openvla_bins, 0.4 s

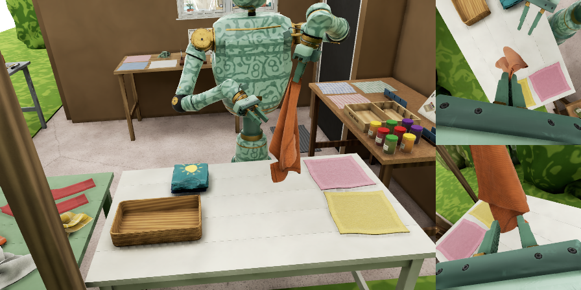R 182 -100 1376, 62 70 -35, -73 36 -58, 32. L 282 -237 1183, -21 83 52, 58 -32 75, 3. Base. Camera 1736, -5 -88 -48

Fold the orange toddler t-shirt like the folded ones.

128 128 128 128 128 128 73 128 128 128 128 128 128 0 128 128 128
